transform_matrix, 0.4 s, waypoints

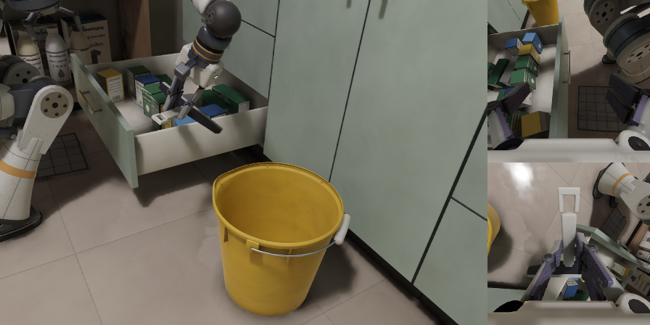R 324 -403 391, -19 38 -90, -26 87 42, 21. L 339 186 398, -9 -76 -65, -96 24 -15, 120. Camera -205 -1077 818, 62 55 -55, 69 -72 7
right matrix: -0.947 -0.257 -0.194 0.324 -0.315 0.868 0.383 -0.403 0.070 0.424 -0.903 0.391; gripper: 0.021
left matrix: -0.266 -0.960 -0.091 0.339 -0.607 0.240 -0.757 0.186 0.749 -0.146 -0.647 0.398; gripper: 0.120

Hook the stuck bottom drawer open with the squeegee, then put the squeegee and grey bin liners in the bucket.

right matrix: -0.843 -0.449 -0.297 0.333 -0.458 0.888 -0.041 -0.534 0.282 0.101 -0.954 0.388; gripper: 0.000
